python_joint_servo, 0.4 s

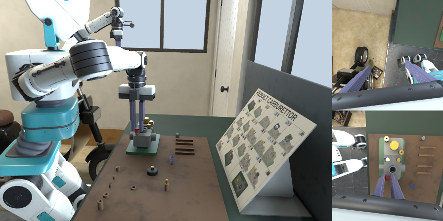R joints 117 48 -108 119 -73 84 -1, 382 -192 115, 0 0 -100, 93 -38 0, 19. L joints 169 66 -136 98 -59 115 -153, 336 413 318, 0 0 -100, 0 -100 0, 128. Torso joints 298. Base. Camera 293 -1062 455, 21 93 -29, 98 -22 2
right.servo_j([2.045, 0.846, -1.879, 2.082, -1.275, 1.469, -0.009])
right.gripper.move(0.019)
left.servo_j([2.956, 1.143, -2.377, 1.702, -1.026, 2.014, -2.678])
left.gripper.move(0.128)
torso.move(0.298)
base.move(0.000, 0.000, 0.000)

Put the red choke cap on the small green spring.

right.servo_j([2.037, 0.846, -1.881, 2.083, -1.283, 1.462, -0.008])
right.gripper.move(0.009)
left.servo_j([2.954, 1.143, -2.377, 1.702, -1.027, 2.012, -2.679])
